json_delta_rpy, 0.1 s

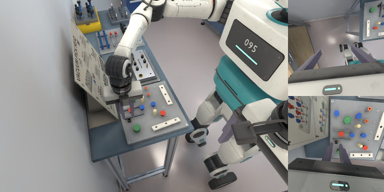R 541 -65 60, 0 0 -100, -100 9 0, 26. L 339 275 249, 0 0 -100, 0 -100 0, 128. Base. Camera 568 323 653, -16 -60 -78, -95 30 -4

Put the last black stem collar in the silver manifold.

{"right": {"position": {"x": 0.2, "y": -0.8, "z": -7.1}}}
